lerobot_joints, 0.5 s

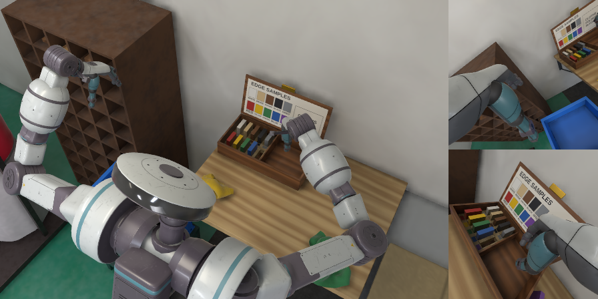R joints 89 33 -65 96 54 -70 29, 805 -20 162, 1 2 -100, 87 49 2, 36, tips 21 30 153, 30 86 155, 6 86 154. L joints 22 66 47 116 76 -104 9, 481 609 391, 0 0 -100, -100 0 0, 119, tips 21 14 152, 30 -130 154, 6 -130 154. Torso joints 486. Base. Camera -326 -427 1524, 54 34 -77, 52 -85 -1
{"right_j1.pos": 89.2, "right_j2.pos": 32.9, "right_j3.pos": -65.1, "right_j4.pos": 96.4, "right_j5.pos": 54.3, "right_j6.pos": -69.5, "right_j7.pos": 29.4, "right_grip.pos": 30, "right_thumb_x.pos": 21.1, "right_thumb_y.pos": 29.8, "right_thumb_z.pos": 153.0, "right_index_x.pos": 29.6, "right_index_y.pos": 85.9, "right_index_z.pos": 154.8, "right_middle_x.pos": 6.1, "right_middle_y.pos": 86.0, "right_middle_z.pos": 154.1, "left_j1.pos": 22.0, "left_j2.pos": 66.4, "left_j3.pos": 46.9, "left_j4.pos": 116.3, "left_j5.pos": 76.1, "left_j6.pos": -104.2, "left_j7.pos": 8.6, "left_grip.pos": 100, "left_thumb_x.pos": 21.4, "left_thumb_y.pos": 13.5, "left_thumb_z.pos": 151.9, "left_index_x.pos": 29.9, "left_index_y.pos": -129.6, "left_index_z.pos": 153.6, "left_middle_x.pos": 5.8, "left_middle_y.pos": -130.1, "left_middle_z.pos": 154.5, "t1.pos": 485.5, "forward.pos": 0.0, "left.pos": 0.0, "turn_left.pos": 0.0}

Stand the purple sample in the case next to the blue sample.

{"right_j1.pos": 88.7, "right_j2.pos": 34.2, "right_j3.pos": -65.4, "right_j4.pos": 101.6, "right_j5.pos": 43.5, "right_j6.pos": -80.1, "right_j7.pos": 52.1, "right_grip.pos": 30, "right_thumb_x.pos": 21.3, "right_thumb_y.pos": 29.5, "right_thumb_z.pos": 153.1, "right_index_x.pos": 29.6, "right_index_y.pos": 86.1, "right_index_z.pos": 154.4, "right_middle_x.pos": 6.1, "right_middle_y.pos": 86.0, "right_middle_z.pos": 154.1, "left_j1.pos": 22.0, "left_j2.pos": 66.5, "left_j3.pos": 46.8, "left_j4.pos": 116.3, "left_j5.pos": 76.1, "left_j6.pos": -104.1, "left_j7.pos": 8.6, "left_grip.pos": 100, "left_thumb_x.pos": 21.4, "left_thumb_y.pos": 13.5, "left_thumb_z.pos": 151.9, "left_index_x.pos": 29.9, "left_index_y.pos": -129.6, "left_index_z.pos": 153.6, "left_middle_x.pos": 5.7, "left_middle_y.pos": -130.1, "left_middle_z.pos": 154.5, "t1.pos": 485.2, "forward.pos": 0.1, "left.pos": 0.0, "turn_left.pos": 0.0}
